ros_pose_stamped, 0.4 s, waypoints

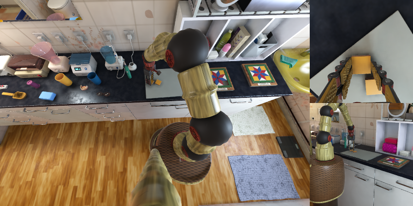R 535 281 36, 0 0 -100, 90 -43 0, 44. Camera 33 200 812, 36 3 -93, 9 -100 0
pose: {position: {x: 0.5354, y: 0.2811, z: 0.0359}, orientation: {x: 0.846, y: 0.533, z: 0.000, w: 0.001}}
gripper: {position: 0.0444}

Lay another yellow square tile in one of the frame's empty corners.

pose: {position: {x: 0.5359, y: 0.2741, z: 0.0534}, orientation: {x: 0.851, y: 0.526, z: -0.001, w: 0.001}}
gripper: {position: 0.0413}
